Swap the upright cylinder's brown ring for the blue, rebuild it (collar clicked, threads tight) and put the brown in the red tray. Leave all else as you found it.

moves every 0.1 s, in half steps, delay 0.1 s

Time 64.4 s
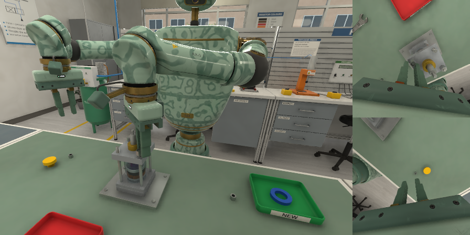C521 R418547367500600499431500428021e387500432 L480557328500600501449499586016e541508363

L484498505
L509498512
L525498511
L521498511
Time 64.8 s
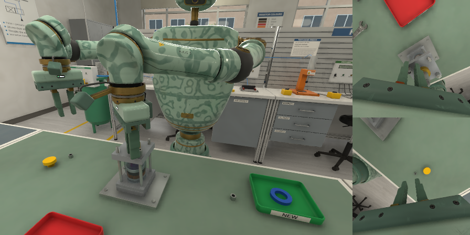C521 R418548366500600500431500428021e387500432 L479557328500600500448500586015e543509362

hold
R500500502
L500500500500500500485
hold
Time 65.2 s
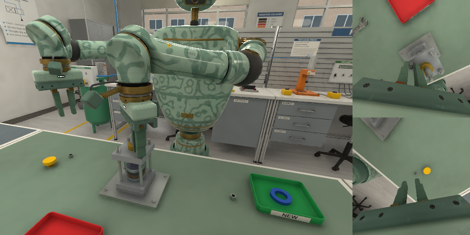C521 R418548366500600500431500428021e387500432 L480557329500600500448500586014e545509361

hold
hold
L500498502
L500492500
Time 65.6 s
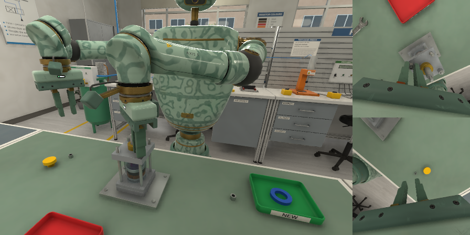C521 R418548366500600500431500428021e387500432 L480557329500600500448500586012e545509361

L500488500
hold
L500496502
hold
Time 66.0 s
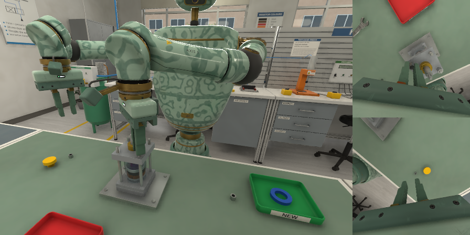C521 R418548366500600500431500428021e387500432 L480556329500600500448500586012e544509361

hold
R520500493 L502482500
R541500486 L508470502
R571502474502500502500 L530476505500504500500
R592504465 L554490507500506500500
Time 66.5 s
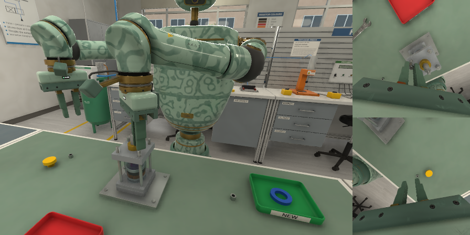C521 R427548364500600500431500428021e390500425 L483551329500600499450500586012e548507359

R604504461e542506424 L577508510502508500500
R606504461 L591524514502510498500
R606504463 L597530515502512498500
R604502463498500500500 L597530517502512500500
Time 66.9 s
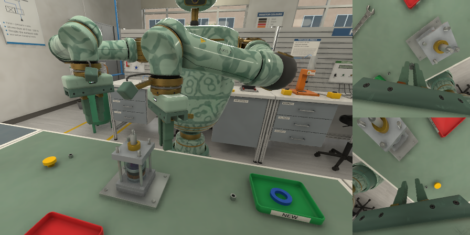C521 R449549355500600501431500428021e401500409 L501555332500600499456501590012e568512355

R598502463 L599530517502512500500
R589502468 L599530515502512500500
R565502477 L597530515502512498500
R539502486 L597530515502510498500
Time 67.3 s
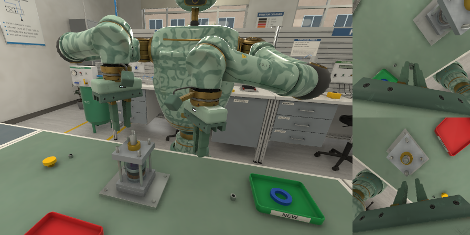C521 R467550349499600501431500428021e412500398 L519561335499600500463500593012e585516355

R518500495 L595532515502510500500e590532530
L591538514500512500500
L571552511
L547560510500506500500
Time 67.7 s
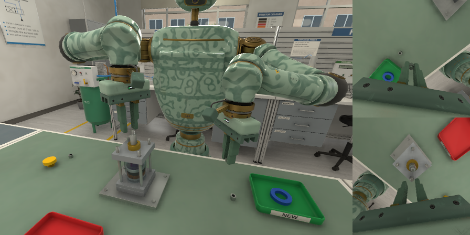C521 R471550348500600500431500428021e416500395 L540570339499600500471500596012e607524364

L524550505
L510532502
L502516502
hold
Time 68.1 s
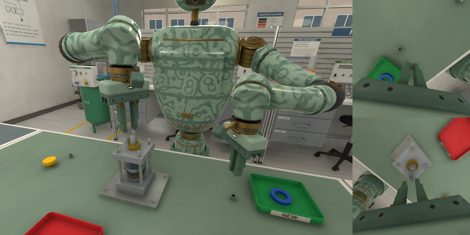C521 R471550348500600500431500428021e416500395 L544578339500600500473500596012e610529367

hold
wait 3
L498498500
hold
hold
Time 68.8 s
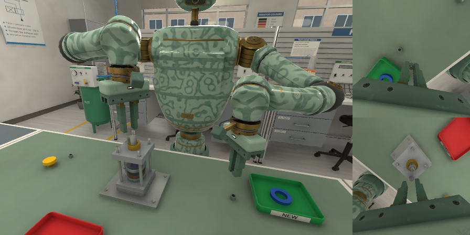C521 R471550348500600500431500428021e416500395 L543578339500600500473500596012e610529367

hold
R500516500
R500534500
R500538500
R500532500
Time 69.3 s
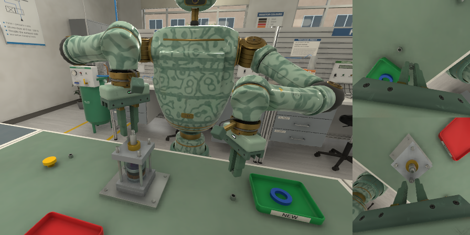C521 R471555348500600500431500428021e416503395 L543578339500600500473500596012e610529367

R500518502
hold
hold
R500498500500500500479
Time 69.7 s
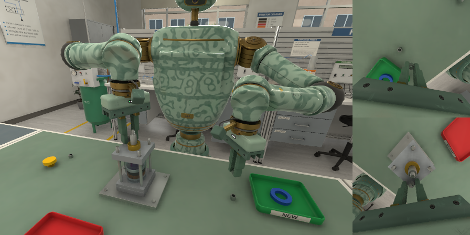C521 R471558348500600500431500428021e416505396 L543578339500600500473500596012e610529367

hold
hold
hold
R500498500498494500500
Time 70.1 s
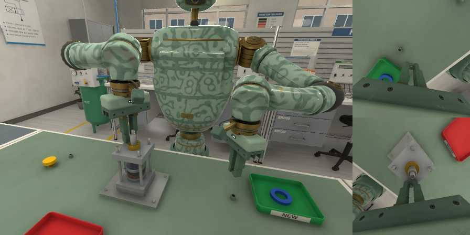C521 R470558348500600500431500428012e416505396 L543578339500600500473500596012e610529367

R500498500500464500500e502518502
R500500502500432500500
R500500500500416500500
R502500500500412500500
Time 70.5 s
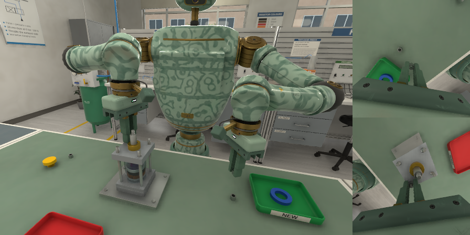C521 R470558348500600500466500406012e416509396 L543578339500600500473500596012e610529367

R502500500500412500500
R502500500502412500500
R500500500502412500500
R502500500500418500500e508528502
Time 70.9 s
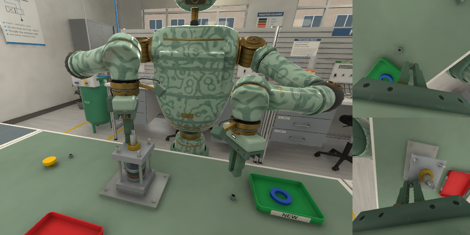C521 R470558348500600500531500405012e417514396 L543578339500600500473500596012e610529367

R502500500500450500500
hold
R502500500500498500500
hold
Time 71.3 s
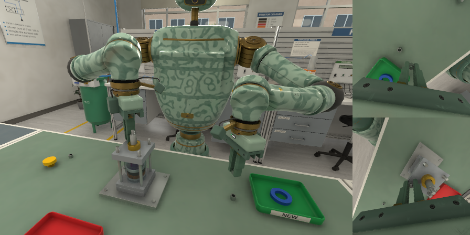C521 R470558348500600500552500415012e418516396 L543578339500600500473500596012e610529367

R502500500500500500510 L500502500
R502500500500502500503 L500516500
L500532500
L500542500
R498498500500500500500 L500544500
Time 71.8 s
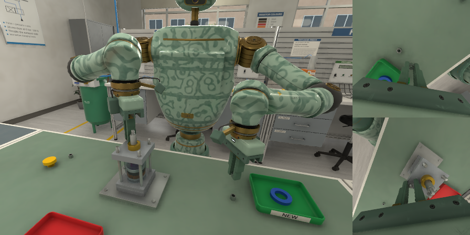C521 R471558348500600500551500414015e418516396 L543583339500600500473500596012e609532368

R490498491 L500536502
R481500483 L500522502500500500510
R480500491 L500510500500500500509
R490500506
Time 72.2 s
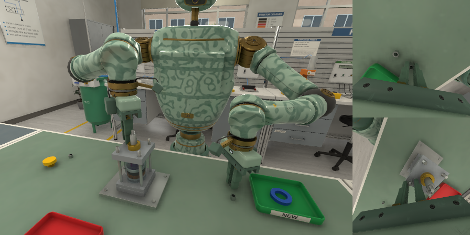C521 R468558346500600500552500414015e418516397 L543590339500600500473500596022e608535370

R517500523
R542500532 L502496500
R543500522 L502480500
R520498501 L500456502500498500540
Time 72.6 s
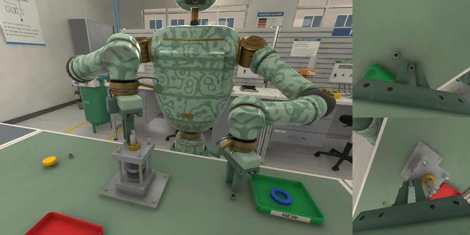C521 R471558349500600499551499414017e418516397 L543590339500600500472500596021e609535370

R483498479 L494428496500494498540
R459500472 L490406491500488500540e493450472
R455500480 L487394487500484500540e491440470
R480500501 L487394485500482500532
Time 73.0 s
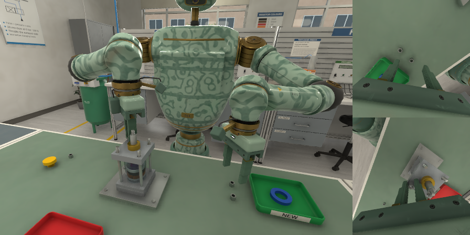C521 R468558347500600501551500414016e418516397 L542572338500600500466500594088e608524364

R517500523 L487396487500482500500
R544498532 L488406491502484498500
R543498522 L492428494502488498500
R518498501 L496454498500484500500
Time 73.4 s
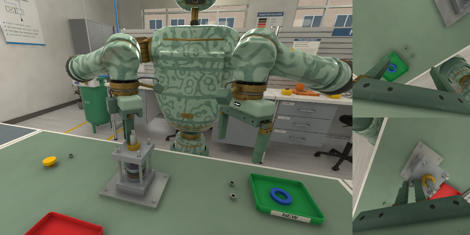C521 R473558350500600500552500414015e418515396 L539552335500600500455500589104e605509359

R483498479e506508498 L498480500500450500500
R458500470 L500496498500412500500
R457500480 L500500498500394500500e506474500
R482500503 L498500498500398500500
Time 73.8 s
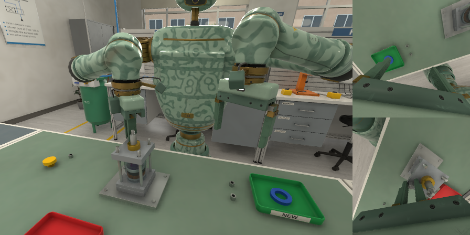C521 R468558347500600501551501414016e418516397 L539547335500600500420500559104e606503358

R517500523 L500500500500436500500
R542498532 L502498502500476500500
R543498522 L502498504
R520498501
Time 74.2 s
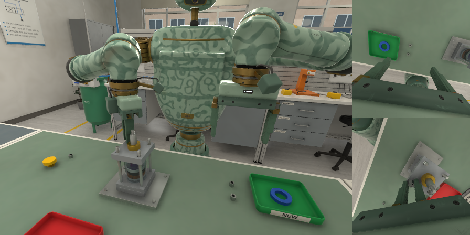C521 R472558349500600499552500414016e419516396 L539548334500600500403500524104e606500358

R483498479
R458498470
R455500480
R480500501
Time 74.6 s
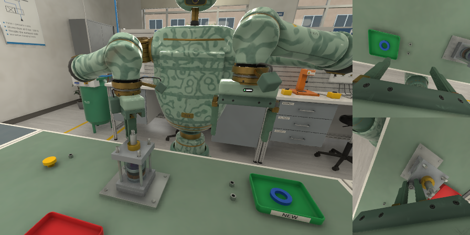C521 R468558347500600501551501414015e418516397 L538547335500600500403500524104e606500358

R517500523
R544498532
R545498524
R520496501
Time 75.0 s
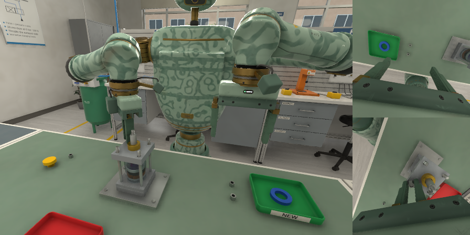C521 R473558349500600499552500414015e418515396 L539548334500600500403500524104e606500358

R481498479
R456500470
R455500480
R482502501
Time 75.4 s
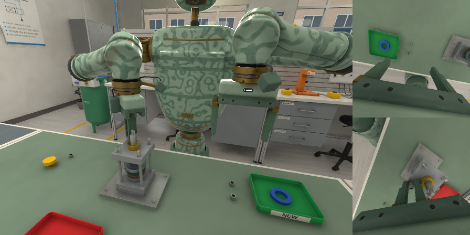C521 R468558347500600501551501414015e417515397 L539547335500600500403500524104e606500358

R519500523e496508504
R542496532
R543496524
R520498499
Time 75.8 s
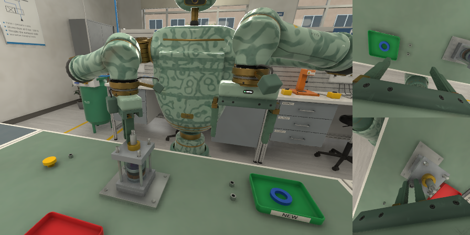C521 R472558350500600499552500414015e418516396 L539548334500600500403500524104e606500358

R483500477
R456498470
R459498482
R484500505
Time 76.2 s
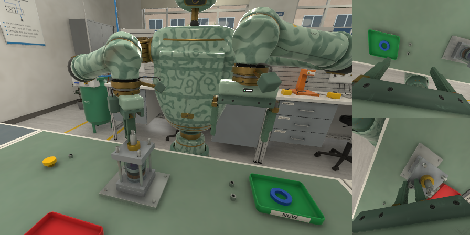C521 R468558346500600500551501414015e418516397 L538547335500600500403500524104e606500358

R519498523
R542498530
R537498518
R518498497
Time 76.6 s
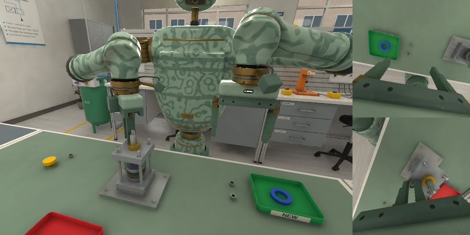C521 R473558350500600500552500414015e418515396 L539548334500600500403500524104e606500358

R483498479
R459498472
R459498482
R482500505
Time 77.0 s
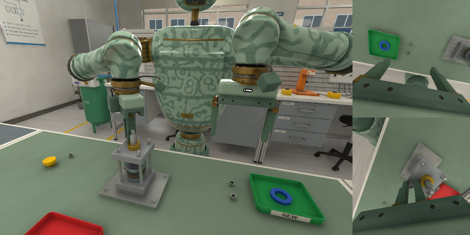C521 R468557346500600500551500414015e417515397 L538547335500600500403500524104e606500358

R517498525
R542498530
R539498518e516504491
R520498499
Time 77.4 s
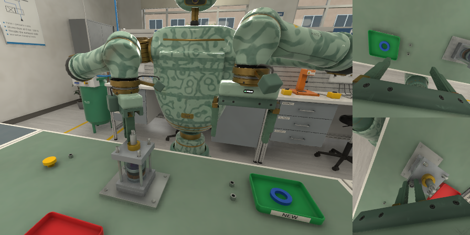C521 R473557350500600499552500414015e418515396 L539548334500600500403500524104e606500358

R494498490
R478498491
R478498493
hold
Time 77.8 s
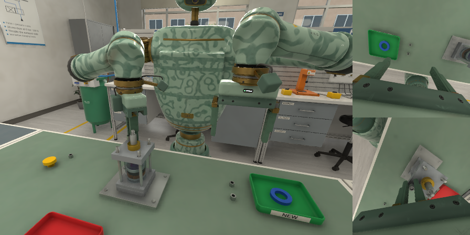C521 R471557348500600500551500414015e418515396 L539548335500600500403500524104e606500358

hold
R500498502500500500485
hold
hold
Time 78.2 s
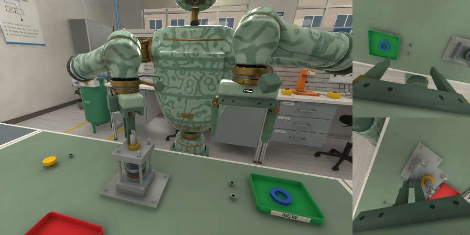C521 R470557348500600500552500414012e418515396 L539548335500600500403500524104e606500358

hold
hold
R500494500
R500488500
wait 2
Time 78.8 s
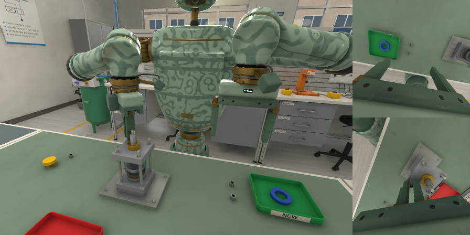C521 R470556348500600500552500414012e418514396 L539548335500600500403500524104e606500358

hold
hold
R500482502 L484496503
R498466502500502500500 L464494504
R484458505500508500500 L436490505
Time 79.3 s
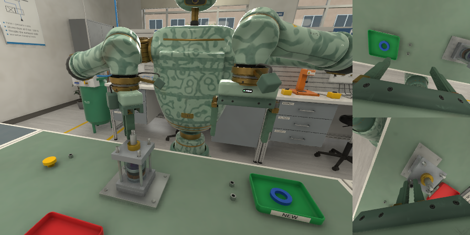C521 R470553348500600500551500414012e417511396 L536547335500600500403500524104e602500357

R470464509500516500500 L414488508e421494480
R455490514500526498500 L400488509
R443520519500534500500 L398488507
R437536519500536500500 L400486507
